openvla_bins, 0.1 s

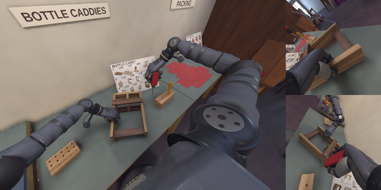R 73 -95 610, 2 66 75, -95 25 -19, 36, tips 16 22 124, 21 73 125, 4 72 125, -12 72 122, -28 88 110. L -199 180 650, -1 64 77, -99 10 -10, 13, tips 15 -32 124, 20 -60 125, 4 -60 126, -12 -60 122, -28 -60 110. Base. Head -40 47. Camera 672, 0 -68 -73

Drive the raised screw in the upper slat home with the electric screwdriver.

113 129 119 129 135 139 57 128 128 128 128 128 128 128 128 128 128 128 128 128 128 128 128 128 128 128 128 128 0 128 128 128 128 128 128 128 128 128 128 128 128 128 128 128 128 128 128 128 128
